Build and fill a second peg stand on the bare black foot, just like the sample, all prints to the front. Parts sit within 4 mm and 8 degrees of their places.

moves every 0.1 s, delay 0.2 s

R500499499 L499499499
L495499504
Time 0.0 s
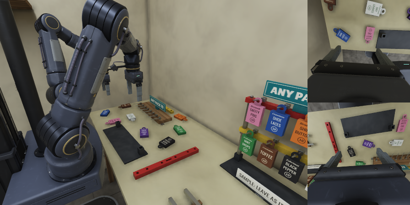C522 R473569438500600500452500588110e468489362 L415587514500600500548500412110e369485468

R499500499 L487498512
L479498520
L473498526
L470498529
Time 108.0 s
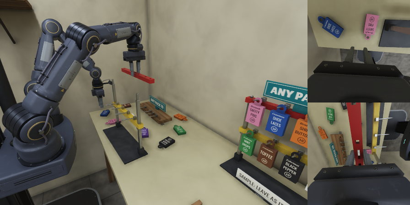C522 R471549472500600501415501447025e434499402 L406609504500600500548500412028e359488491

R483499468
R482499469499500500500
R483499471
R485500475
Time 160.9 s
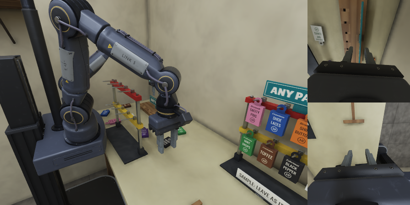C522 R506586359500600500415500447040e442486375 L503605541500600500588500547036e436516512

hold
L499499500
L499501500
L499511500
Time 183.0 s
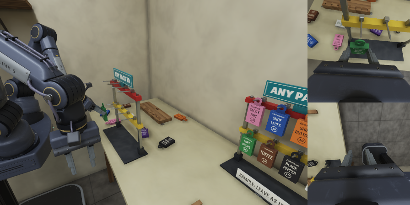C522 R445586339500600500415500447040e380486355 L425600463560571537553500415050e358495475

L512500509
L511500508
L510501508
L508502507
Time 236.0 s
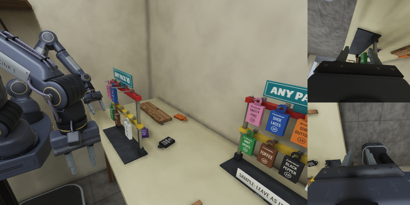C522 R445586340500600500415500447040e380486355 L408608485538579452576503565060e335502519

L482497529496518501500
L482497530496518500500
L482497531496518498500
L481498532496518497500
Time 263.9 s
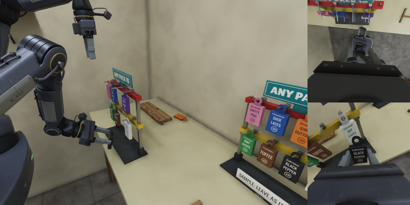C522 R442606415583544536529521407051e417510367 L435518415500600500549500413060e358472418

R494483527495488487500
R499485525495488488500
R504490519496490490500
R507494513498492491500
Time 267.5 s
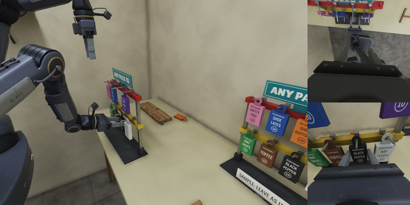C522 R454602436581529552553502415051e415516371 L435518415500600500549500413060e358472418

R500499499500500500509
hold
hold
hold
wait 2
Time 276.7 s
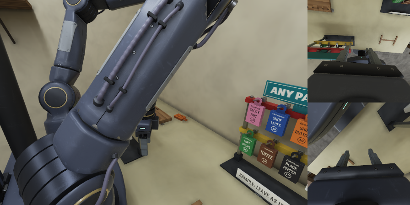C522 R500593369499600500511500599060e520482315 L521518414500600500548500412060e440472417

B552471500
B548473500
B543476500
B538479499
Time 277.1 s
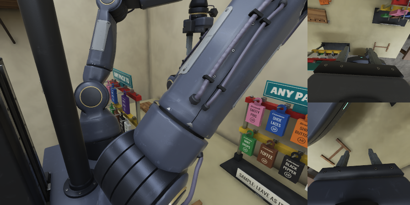C522 R523593368499600500511500599060e546482315 L544518414500600500548500412060e466472417

B531483499
B525486500
B518490500
B510494500
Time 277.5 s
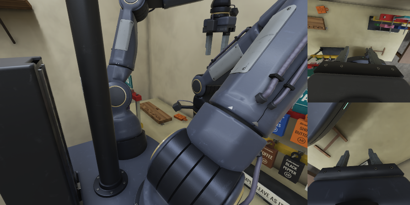C522 R540593368499600500511500599060e563482315 L561518413500600500548500412060e483472417

hold
hold
hold
hold
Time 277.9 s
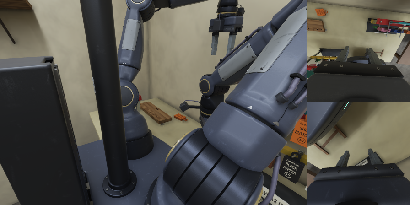C522 R542593368500600500511500599060e565482314 L563518413500600500548500412060e486472417

hold
hold
hold
L494508506500504496500
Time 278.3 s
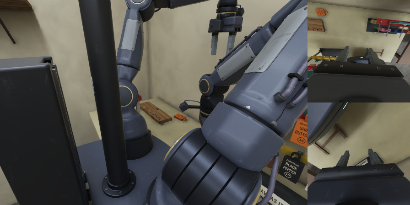C522 R542593368499600500511500599060e566482315 L563518413500600500548500412060e486472417

L488518514499508493531
L477522518499511490500
L469523517500514489500
L463521515501515489500
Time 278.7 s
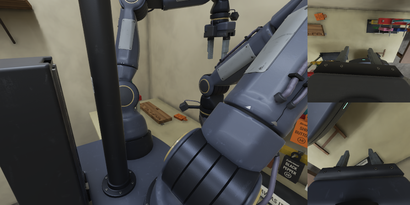C522 R542593368499600500511500599060e566482314 L558525419509600498538495408067e474470418

L460520514501515489500
L458519514502515489500
L458520515502515489500
L458522518503515490500
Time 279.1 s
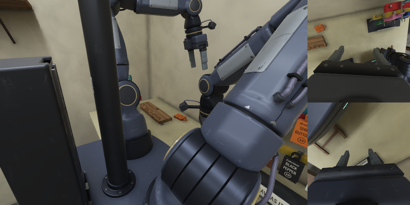C522 R542593368499600500511500599060e566482314 L539535427527596495512492401091e451468409

L460523520504514491500
L465526524505514492500
L470529528506514494500
L478532532506514495500
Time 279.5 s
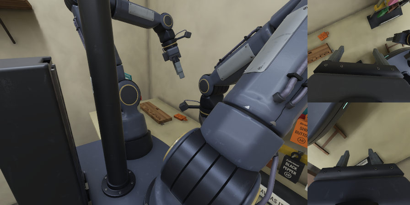C522 R542593368499600500511500599060e566482315 L523546437539592494490497401091e440469398

L485535536507514496500
L494535537508513497500
L501536538508512498500
L506536538508511500500
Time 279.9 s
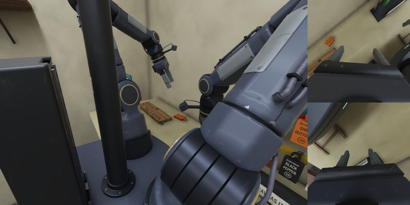C522 R542593368499600500511500599060e566482314 L519562453543590494471508405091e447468405

L509536539509511501500
L513535537509511502500
L515535536509510504500
L517535536509510506500
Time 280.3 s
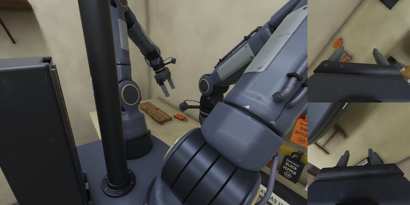C522 R542593368500600500511500599060e566482315 L522576468542591497457517411091e465471421

L518535536509510508500
L519536535509509509500
L519536534509508511500
L519536533508508513500
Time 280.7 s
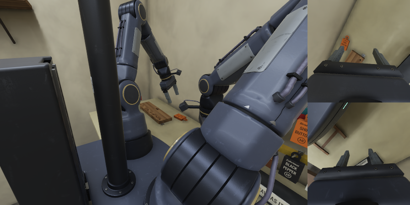C522 R542593368500600500511500599060e566482315 L530592484531595504443522421091e481481435

L519536532508508514500
L518536530507507516500
L515534526507506516500
L513535522506506517500
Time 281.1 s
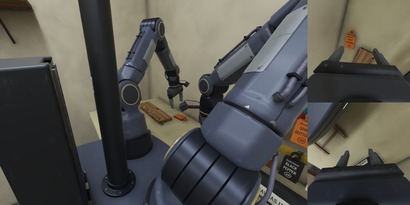C522 R542593368500600500511500599060e565482314 L538610500509599513429515431091e501497442

L511534519505505517500
L508528512504504514500e535542498
L504522506503503511500
L502511501502501506500
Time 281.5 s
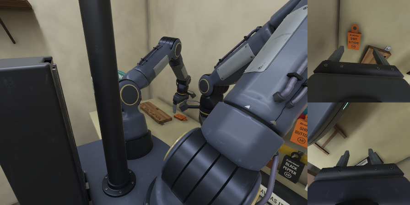C522 R542593368499600500511500599060e565482314 L542625508487597519422502437091e519516443

hold
hold
hold
hold
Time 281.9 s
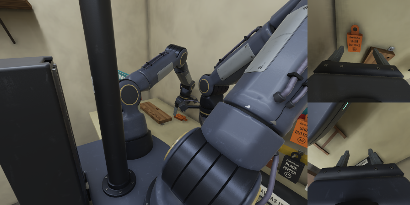C522 R542593368499600500511500599060e565482314 L542627508484597520422500438091e522520442

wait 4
L500509498
L500520498500501500500
L500524499
L501521499
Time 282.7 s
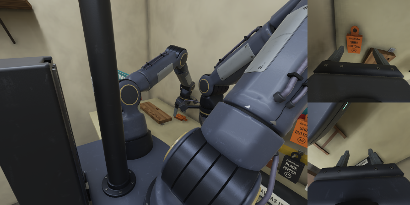C522 R542593368499600500511500599060e565482314 L542631508484597520422500438091e523523443

L500512498
L500503499
hold
L499499499500500500460
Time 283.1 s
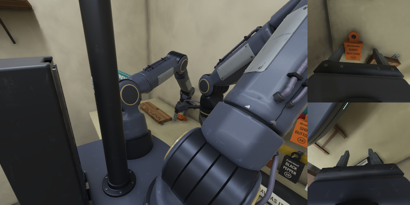C522 R542593368499600500511500599060e565482314 L542637508484597520421500438091e523528444

L499499499500500500460
L500499499500500500460
hold
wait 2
L499499499500500500467
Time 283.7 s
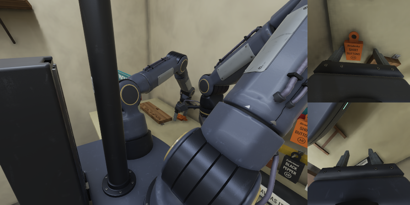C522 R542593368499600500511500599060e565482314 L542637508484597520421500438080e523528444

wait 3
L500499499500500500493
L500499499500500500504
hold
L499499498
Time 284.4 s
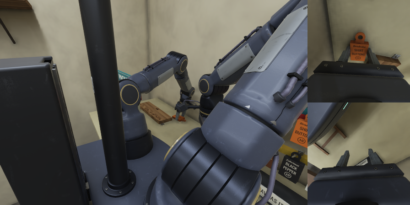C522 R542593368499600500511500599060e565482314 L542637508484597520421500438052e523528444

hold
hold
hold
hold
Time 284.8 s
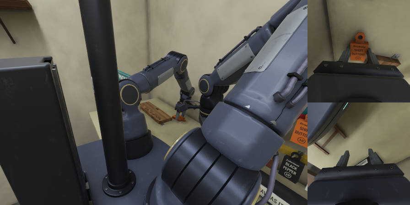C522 R542593368499600500511500599060e566482315 L542637508484597520421500438050e523528444

hold
L500485499
L499470497
L497458489500500499500
L494454479500500498500
L493454473e492453478
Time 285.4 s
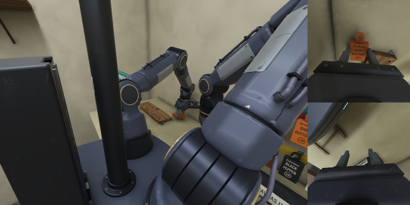C522 R542593368499600500511500599060e566482315 L541624505485597520421501438050e522518442

L492455470499500499500e491456475
L493456470499500499500
L494455471
L496453472
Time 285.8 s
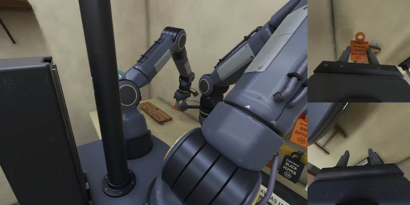C522 R542593368499600500511500599060e566482315 L539607494488597520421502438050e516498432

L497454474499500499500
L500452474
L502452476
L506452476
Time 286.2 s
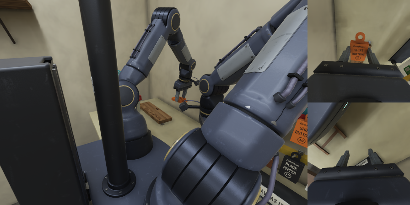C522 R542593368499600500511500599060e566482315 L538584481489598519421503439050e506482421

L508452475e484482477
L509453476e486485478
L510453476
L512453475500499501500
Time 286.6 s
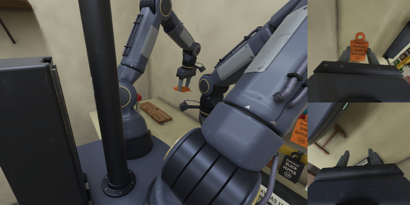C522 R542593368499600500511500599060e566482315 L541567472489598519421503439050e498474411

L512455475
L513456474500500502500
L514455473
L514455473501500502500
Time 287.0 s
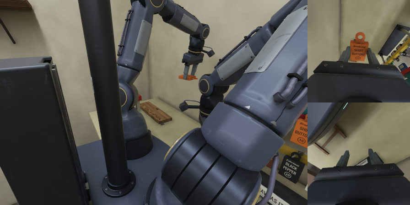C522 R542593368499600500511500599060e566482315 L546547461488597519422502438050e492470405

L513456473501500502500
L509463477500500502500
L505473483500500502500
L502485491
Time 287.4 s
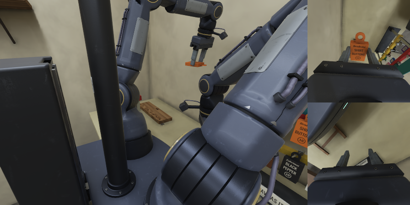C522 R542593368499600500511500599060e566482315 L551529450485597520421501438050e491468401

L500495496
hold
hold
hold
hold
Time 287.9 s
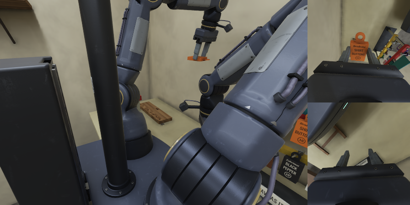C522 R542593368499600500511500599060e566482314 L552525448484597520421500438050e491468400

B496501500
B488504500
B480507500
B472509500
B464512500
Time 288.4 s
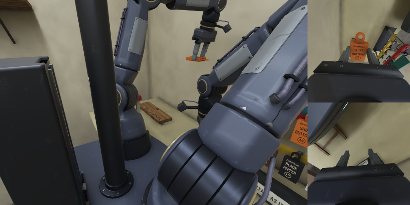C522 R537593367499600500511500599060e561482314 L547525447484597520421500438050e486468399

B457514500
B451516500
B446517500
B441519500
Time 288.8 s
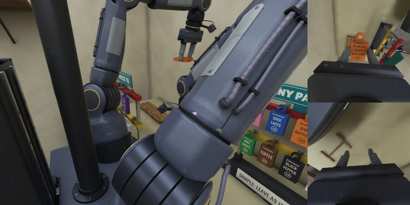C522 R518593364499600500511500599060e542482310 L528525444484597520421500438050e467468396

B437521501
B436521501
B435521500
B435522500
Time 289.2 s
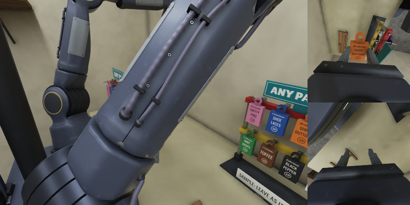C522 R487593358500600500511500599060e514482305 L496525438484597520422500438050e439468390

B434522500
B438520500
B439520500
B444518500
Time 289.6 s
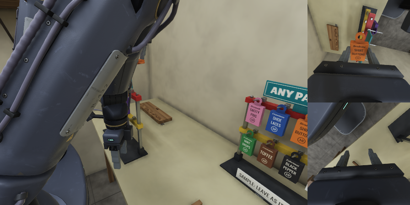C522 R458593353500600500511500599060e485482299 L467525432484597520422500438050e410468385

B447517500
B454515500
B462513501
B469510501
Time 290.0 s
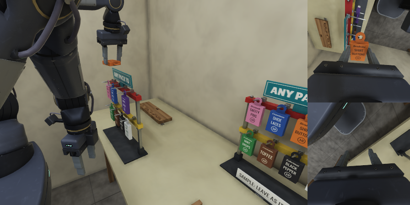C522 R437593349500600500511500599060e461482295 L447525428484597520422500438050e387468381

B476508500
B485505500
B493502500
hold
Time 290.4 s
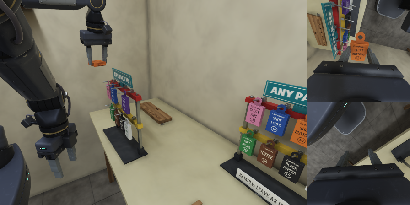C522 R426593347500600500511500599060e450482293 L435525427484597520422500438050e376468379

hold
hold
hold
L499507497498497496500
